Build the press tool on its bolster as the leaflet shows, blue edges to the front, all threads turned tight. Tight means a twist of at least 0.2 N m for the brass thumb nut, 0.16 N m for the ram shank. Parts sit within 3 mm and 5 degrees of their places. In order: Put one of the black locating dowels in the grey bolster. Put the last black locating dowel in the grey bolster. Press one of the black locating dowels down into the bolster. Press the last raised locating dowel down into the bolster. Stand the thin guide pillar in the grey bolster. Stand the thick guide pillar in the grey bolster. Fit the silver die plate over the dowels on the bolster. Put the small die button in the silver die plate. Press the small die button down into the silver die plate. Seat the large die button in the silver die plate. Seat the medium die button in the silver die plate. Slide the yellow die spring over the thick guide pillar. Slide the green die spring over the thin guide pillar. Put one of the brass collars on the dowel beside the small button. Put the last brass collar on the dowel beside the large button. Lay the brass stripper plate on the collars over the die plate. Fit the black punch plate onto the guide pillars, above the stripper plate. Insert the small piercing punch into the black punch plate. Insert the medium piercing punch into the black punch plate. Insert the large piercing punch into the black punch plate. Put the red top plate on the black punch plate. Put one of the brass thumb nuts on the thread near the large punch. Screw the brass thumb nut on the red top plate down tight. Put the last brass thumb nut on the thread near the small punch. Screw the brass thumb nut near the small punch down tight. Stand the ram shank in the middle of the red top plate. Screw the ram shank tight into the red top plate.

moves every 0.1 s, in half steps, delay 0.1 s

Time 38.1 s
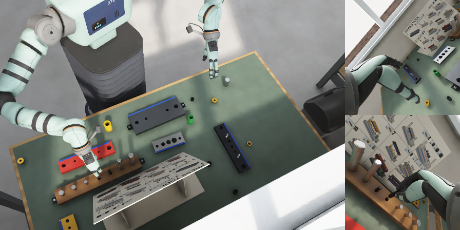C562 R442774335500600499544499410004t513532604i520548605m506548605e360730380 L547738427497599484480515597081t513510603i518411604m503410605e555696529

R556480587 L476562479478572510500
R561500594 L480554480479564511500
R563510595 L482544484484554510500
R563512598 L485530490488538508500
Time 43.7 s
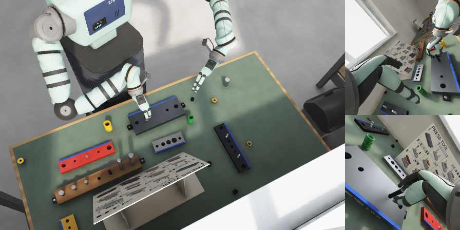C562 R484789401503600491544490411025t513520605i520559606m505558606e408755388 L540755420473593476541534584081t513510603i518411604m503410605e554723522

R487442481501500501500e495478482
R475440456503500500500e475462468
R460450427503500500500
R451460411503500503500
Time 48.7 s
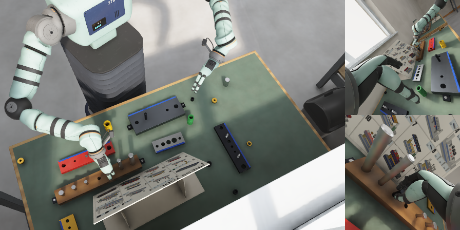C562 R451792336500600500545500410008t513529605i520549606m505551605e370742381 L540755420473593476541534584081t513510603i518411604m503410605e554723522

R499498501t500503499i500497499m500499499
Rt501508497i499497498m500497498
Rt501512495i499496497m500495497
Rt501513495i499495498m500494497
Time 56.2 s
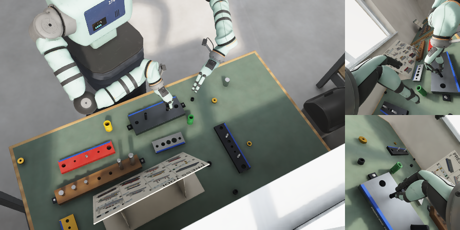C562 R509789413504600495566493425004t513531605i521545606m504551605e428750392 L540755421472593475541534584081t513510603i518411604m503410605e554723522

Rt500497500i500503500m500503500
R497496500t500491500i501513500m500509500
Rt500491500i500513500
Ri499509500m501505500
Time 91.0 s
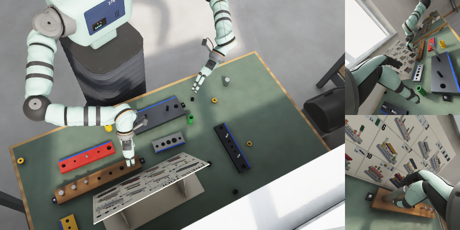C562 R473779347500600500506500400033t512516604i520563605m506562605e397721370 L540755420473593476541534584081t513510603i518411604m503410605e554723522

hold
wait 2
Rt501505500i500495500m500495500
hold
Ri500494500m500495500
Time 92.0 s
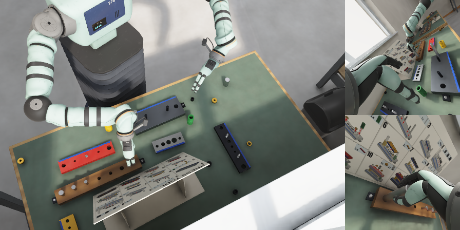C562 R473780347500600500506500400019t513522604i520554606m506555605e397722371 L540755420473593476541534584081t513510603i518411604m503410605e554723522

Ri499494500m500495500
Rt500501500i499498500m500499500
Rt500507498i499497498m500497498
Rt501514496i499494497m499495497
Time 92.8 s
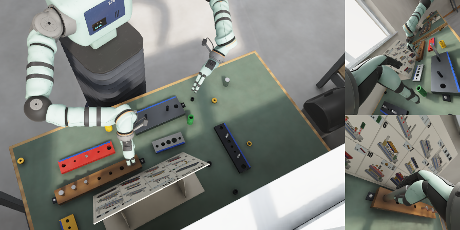C562 R473780347500600500506500400012t513525604i521550605m505551605e397722371 L540755420473593476541534584081t513510603i518411604m503410605e554723522

hold
hold
R499480501 L509504514500496500500
R499460504 L526514528500490500500
R502434510500494500500t501513496 L547524549500482500500
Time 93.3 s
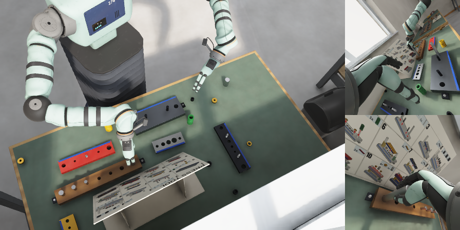C562 R473778347500600500506500400012t513525604i521549605m505551605e397721370 L542756422473593475539534585081t513510603i518411604m503410605e554723523

R508412515500486500500t502514496i498493498m500493498 L564534567500476500500e496502568
R519412533500482500500t502516495i498492497m500492497 L564534567499476499500
R532424552500482500500t502517494i498491497 L556528557499478499500
R546452572500480500500m500491496 L539520540500484500500
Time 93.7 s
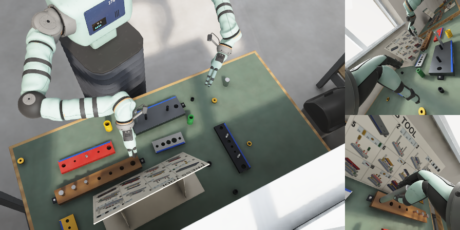C562 R476761352500600500517500401012t513525604i520549605m505551605e396713369 L555763435478593470524535591081t513510603i518411604m503410605e553724537

R556480587500480500500t502516495 L523512523500492500500
R561500594501480501500 L508504509500496500500
R561508594501478501500 L500500503
R561510597501478499500
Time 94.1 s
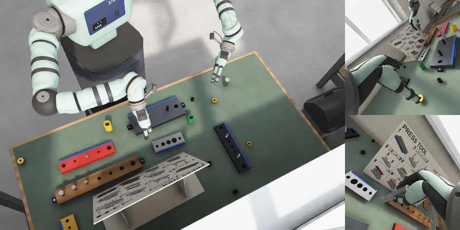C562 R489759371499600500532500405012t513525604i520549605m505551605e408711371 L560766439479593469518535592081t513510603i518411604m503410605e552725542

R560510598501478499500
R558512597501478499500
R558510597501478499500
R558510597501478499500
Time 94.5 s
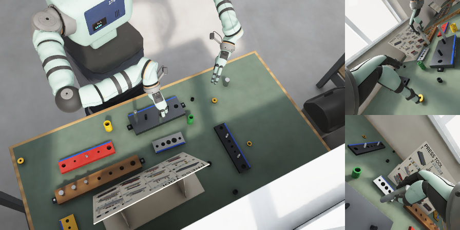C562 R503762393500600500548501412012t513525604i520549605m505551605e424715376 L560766439480593469518535592081t513510603i518411604m503410605e552725542

R558512594500478500500
R553512585500480500500
R543516570501484499500
R526528547501486499500
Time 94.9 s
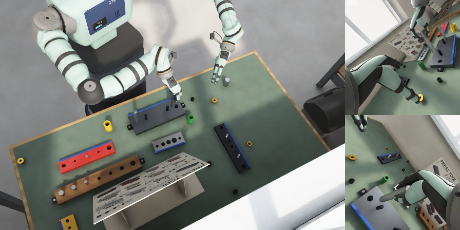C562 R515765411499600500560501420012t513525604i520549605m505551605e440718386 L560766439479593469518535592081t513510603i518411604m503410605e552725542

R510538522501490499500
R500532506501494499500
R497520500
R497510500
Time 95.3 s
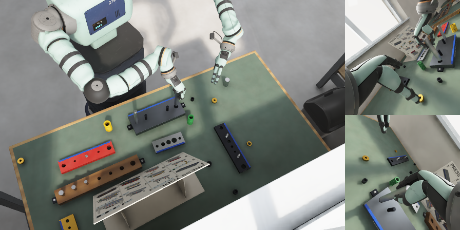C562 R519774418499600501566501425012t513525604i520549605m505551605e444723390 L560766439479593469518535592081t513510603i518411604m503410605e552725542

hold
hold
hold
hold
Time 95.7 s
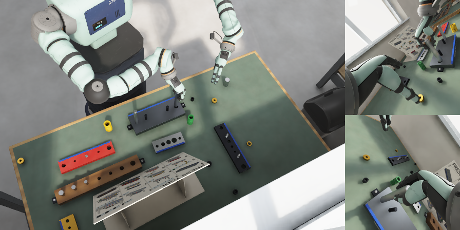C562 R520775418499600501566501425012t513525604i520549605m505551605e444724390 L560766439479593469518535592081t513510603i518411604m503410605e552725542

hold
R494494498
L496494499
hold
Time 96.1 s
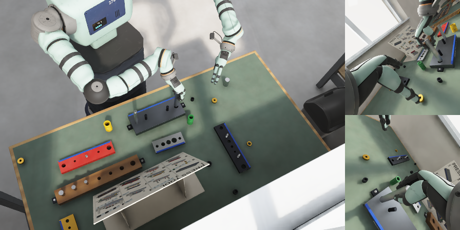C562 R519775417499600501566501425012t513525604i520549605m505551605e443724390 L560766439479593469518535592081t513510603i518411604m503410605e552725542

hold
hold
hold
hold
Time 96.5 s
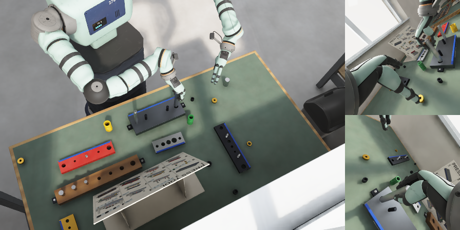C562 R519775417499600501566501425012t513525604i520549605m505551605e443724390 L560766439479593469518535592081t513510603i518411604m503410605e552725542

R494496500
hold
hold
R497494500
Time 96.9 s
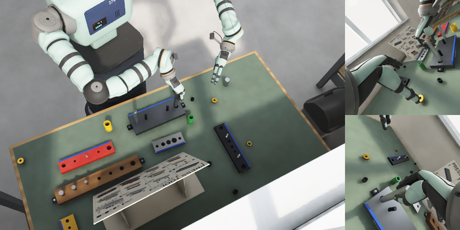C562 R519775417499600501566501425012t513525604i520549605m505551605e443725390 L560766439479593469518535592081t513510603i518411604m503410605e552725542

hold
hold
R499494501497500497500
R500494500494500498500
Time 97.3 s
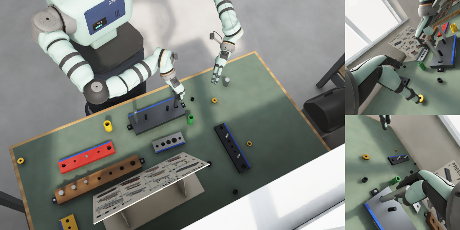C562 R519775417500600501566501425012t513525604i520549605m505551605e443724390 L560766439479593469518535592081t513510603i518411604m503410605e552725542

R499496499496500499500
R497496500499500499500
R496500502
R497504500
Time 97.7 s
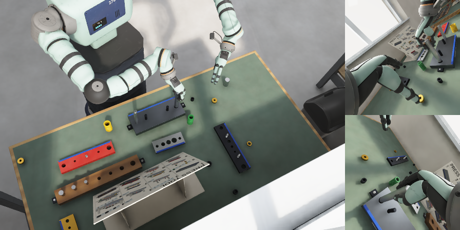C562 R519775417501600498566498425012t513525604i520549605m505551605e443725390 L560766439479593469518535592081t513510603i518411604m503410605e552725542

R497506500
R496504502
R496500502
hold
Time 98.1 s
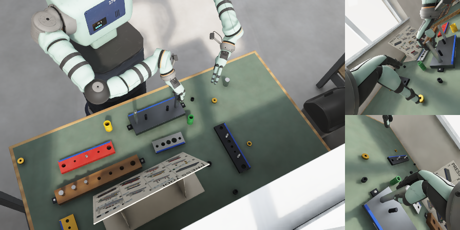C562 R519777417501600498566498425012t513525604i520549605m505551605e443726391 L560766439479593469518535592081t513510603i518411604m503410605e552725542

R497496500
hold
hold
R497502500
R497508500
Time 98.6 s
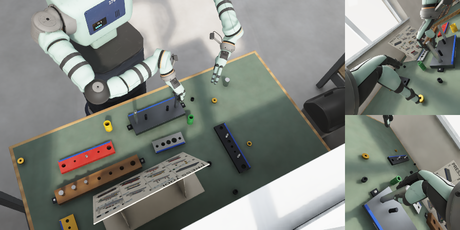C562 R520777417501600498566498425012t513525604i520549605m505551605e443726391 L560766439479593469518535592081t513510603i518411604m503410605e552725542

R496512502
R496510502
R497504500
hold
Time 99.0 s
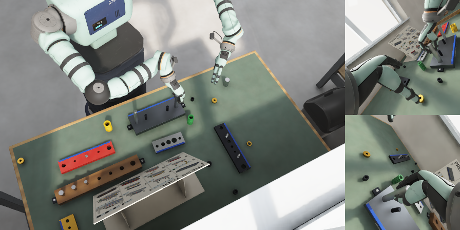C562 R519781417501600498566498425012t513525604i520549605m505551605e443728391 L560766439479593469518535592081t513510603i518411604m503410605e552725542

hold
hold
L497498500
hold
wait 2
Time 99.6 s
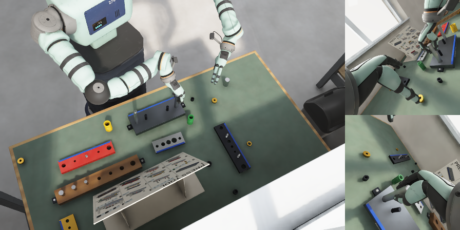C562 R519781417501600498566498425012t513525604i520549605m505551605e443728391 L560766439479593469518535592081t513510603i518411604m503410605e552725542

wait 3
R497498500t500509498i499496499m500495498
Rt501500500i500499500m500499500
Rt500499500i500501500m500501500
Rt500499500i500502500m500502500
Rt500499500i500503500m500503500
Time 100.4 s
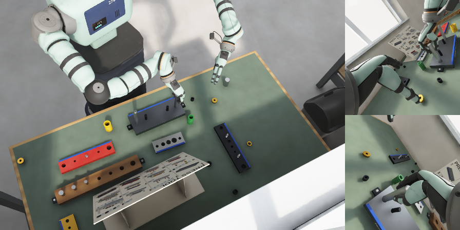C562 R519781417501600498566498425014t513523605i521550606m506551606e443728391 L560766439479593469518535592081t513510603i518411604m503410605e552725542

Rt500498500i500503500m500503500
Rt500491500i500510500m500509500
Rt500493500
Rt500496500
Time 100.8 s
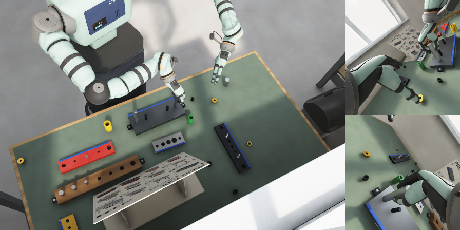C562 R520781417501600498566498425022t513520605i521555606m506556606e443728391 L560766439479593469518535592081t513510603i518411604m503410605e552725542

hold
Rt500501500
hold
R496492499
R496484499
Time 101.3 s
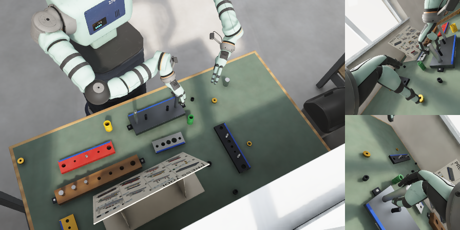C562 R520781417501600498566498425032t513516605i521561606m506562606e443728391 L560766439479593469518535592081t513510603i518411604m503410605e552725542

R497480500
R497482500
R497486500
hold
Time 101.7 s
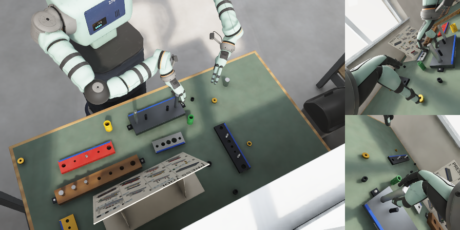C562 R519778417501600498566498425032t513517605i521561606m506562606e443727391 L560766439479593469518535592081t513510603i518411604m503410605e552725542

hold
hold
R497480497500504500500t500495500i499505500m500505500
R495466490500506500500t500490500i499511500m500510500
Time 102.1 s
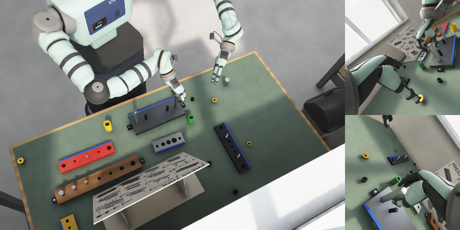C562 R519777417501600498566498425032t513517605i521562606m506562606e443726391 L560766439479593469518535592081t513510603i518411604m503410605e552725542

R491474471500508500500t500485500i500515500m500515500
R485492447500512500500t500484500i500516500m500516500
R481514422500516500500t500488500
R478532401500518500500
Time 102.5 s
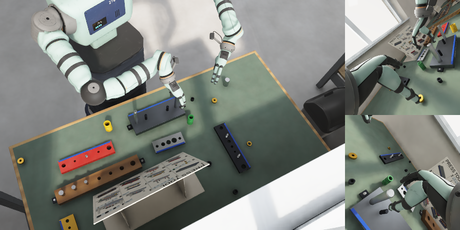C562 R518773408500600498559498420066t513501605i520579606m506579606e441724388 L560766439479593469518535592081t513510603i518411604m503410605e552725542

R475542392503520500500
R475542392503520500500
R477540399500518500500
R480540411499518499500
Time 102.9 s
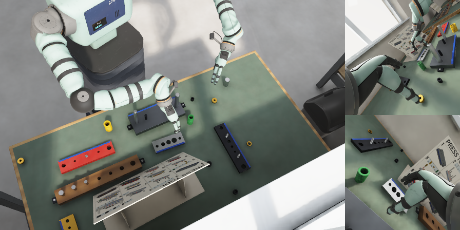C562 R513783384500600500547500412073t513496605i520582606m506582606e432728383 L560766439480593469518535592081t513510603i518411604m503410605e552725542

R485546439499516499500
R491550465500512500500
R495540485500506500500
R497526497
